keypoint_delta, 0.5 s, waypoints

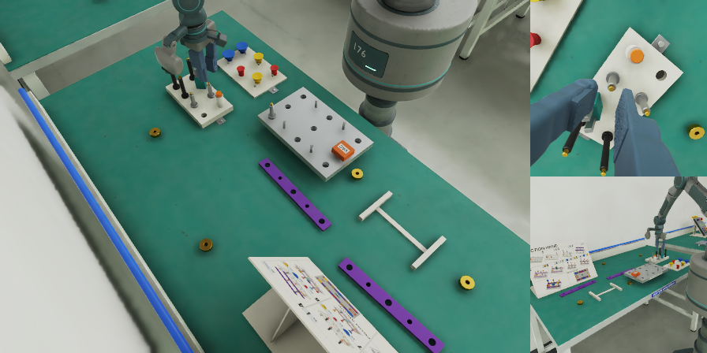R -199 725 815, -1 100 0, -51 -1 -86, 25. Base. Camera 1652, -3 84 54, 100 3 0

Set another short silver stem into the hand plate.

R503560503
